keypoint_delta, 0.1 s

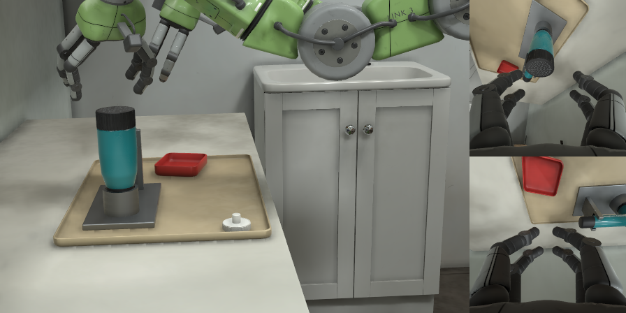R -151 179 1308, -44 90 -1, 2 0 -100, 20, tips 18 -20 146, 18 15 146, -18 15 146, -18 -15 146. L -199 160 1041, -23 87 43, -88 0 -47, 80, tips 18 48 147, 18 -48 146, -18 -48 146, -18 48 147. Base. Camera 384, -1 26 97, 100 2 0

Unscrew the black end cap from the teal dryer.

R501500500500500494499500507t500502501i500503501m500503501r500497501 L501500499496500497504500501t500501500i500500500m500500500r500500500 B500500500
